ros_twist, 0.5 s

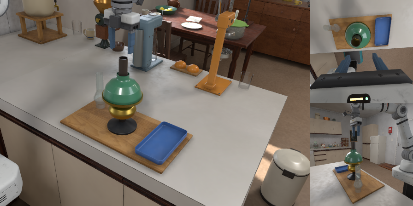R 526 -244 377, -1 0 -100, 0 -100 0, 64. Base. Camera -214 -781 734, 75 39 -53, 51 -86 8

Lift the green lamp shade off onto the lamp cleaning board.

twist: {linear: {x: 0.078, y: 0.043, z: 0.002}, angular: {x: 0.01, y: 0.00, z: 0.01}}
gripper: {position: 0.064}
cmd_vel: {linear: {x: 0.000, y: 0.000}, angular: {z: 0.000}}
